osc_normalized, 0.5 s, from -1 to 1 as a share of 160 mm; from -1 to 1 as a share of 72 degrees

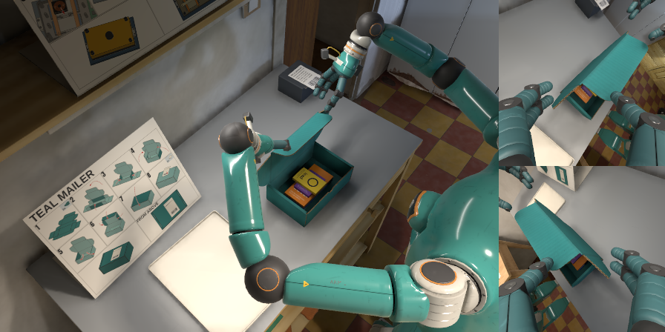R 553 -129 1094, 12 58 -81, 68 -64 -36, 86, tips 0 -52 146, 12 51 147, -12 51 147. L 556 125 1094, 8 -59 -81, -73 -58 35, 86, tips 0 52 145, 12 -51 147, -12 -51 147. Base. Camera 107 712 2008, 40 -45 -80, -76 -65 -1

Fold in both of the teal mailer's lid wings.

[0.018, 0.047, -0.295, 0.006, 0.012, -0.074, -0.37, 0.000, 0.007, -0.001, 0.000, -0.003, 0.000, 0.000, 0.001, 0.000, 0.011, -0.077, -0.291, 0.000, 0.024, 0.073, -0.39, 0.000, 0.000, 0.000, 0.000, 0.001, 0.000, 0.000, 0.000, 0.000, 0.000, 0.000, 0.000]
